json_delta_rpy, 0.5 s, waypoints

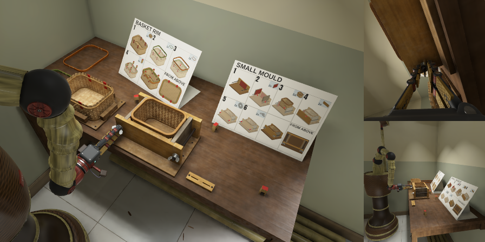R 564 52 56, 84 55 -1, -20 29 -94, 18. Base. Camera 465 -627 869, 34 57 -75, 89 -45 6

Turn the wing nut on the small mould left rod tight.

{"arm": {"position": {"x": 0.7, "y": 0.3, "z": -0.4}, "rotation": {"roll": 43.3, "pitch": 24.0, "yaw": 9.7}, "grip": 0.00}, "base": {"forward": 0.0, "left": 0.1, "turn_left": 0.0}}
